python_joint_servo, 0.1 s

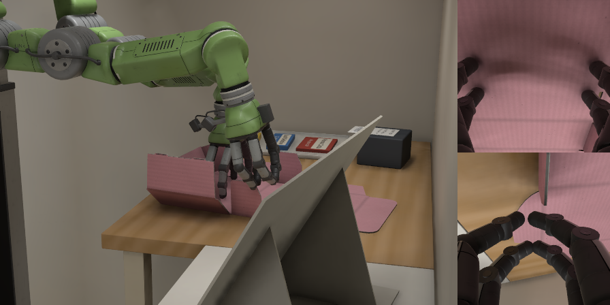R joints -3 24 51 24 35 -99 -51, 701 -148 91, 30 9 -95, 7 99 12, 3, tips 19 -16 146, 18 2 146, -18 5 147, -18 -8 147. L joints -19 13 52 33 40 -118 -36, 565 26 16, 1 -1 -100, 9 100 0, 114, tips 18 65 146, 18 -65 147, -18 -65 146, -18 65 146. Torso joints 706. Base. Camera 1074 -1336 464, -34 91 -25, 94 35 0
right.servo_j([-0.049, 0.424, 0.898, 0.426, 0.610, -1.735, -0.898])
right.gripper.move(0.003)
right.move_thumb(0.019, -0.016, 0.146)
right.move_index(0.018, 0.002, 0.146)
right.move_middle(-0.018, 0.005, 0.147)
right.move_ring(-0.018, -0.008, 0.147)
left.servo_j([-0.339, 0.221, 0.900, 0.568, 0.698, -2.063, -0.625])
left.gripper.move(0.114)
left.move_thumb(0.018, 0.065, 0.146)
left.move_index(0.018, -0.065, 0.147)
left.move_middle(-0.018, -0.065, 0.146)
left.move_ring(-0.018, 0.065, 0.146)
torso.move(0.706)
base.move(0.000, 0.000, 0.000)

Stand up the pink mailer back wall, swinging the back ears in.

right.servo_j([-0.089, 0.472, 0.825, 0.430, 0.504, -1.653, -0.898])
right.gripper.move(0.001)
right.move_thumb(0.019, -0.012, 0.147)
right.move_index(0.018, 0.004, 0.147)
right.move_middle(-0.018, 0.004, 0.146)
right.move_ring(-0.018, -0.004, 0.146)
left.servo_j([-0.337, 0.220, 0.873, 0.568, 0.687, -2.035, -0.639])
left.gripper.move(0.119)
left.move_thumb(0.018, 0.066, 0.147)
left.move_index(0.018, -0.068, 0.146)
left.move_middle(-0.018, -0.065, 0.147)
left.move_ring(-0.018, 0.065, 0.147)
torso.move(0.705)
